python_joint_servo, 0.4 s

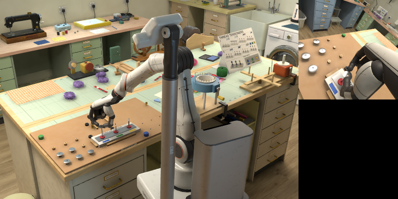R joints -13 7 120 40 36 -75, 543 232 101, -8 10 -99, 73 68 1, 11, tips 25 43 155, 25 87 157, 9 63 90, -14 60 80, -31 59 72. Torso joints 516. Base. Camera -973 645 1042, 81 -37 -45, -41 -91 0
arm.servo_j([-0.234, 0.118, 2.100, 0.695, 0.629, -1.303])
arm.gripper.move(0.011)
arm.move_thumb(0.025, 0.043, 0.155)
arm.move_index(0.025, 0.087, 0.157)
arm.move_middle(0.009, 0.063, 0.090)
arm.move_ring(-0.014, 0.060, 0.080)
arm.move_little(-0.031, 0.059, 0.072)
torso.move(0.516)
base.move(0.000, 0.000, 0.000)

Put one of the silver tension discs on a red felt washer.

arm.servo_j([-0.230, 0.125, 2.101, 0.692, 0.628, -1.307])
arm.gripper.move(0.000)
arm.move_thumb(0.025, 0.053, 0.150)
arm.move_index(0.027, 0.077, 0.152)
arm.move_middle(0.009, 0.064, 0.089)
arm.move_ring(-0.015, 0.061, 0.080)
arm.move_little(-0.030, 0.059, 0.072)
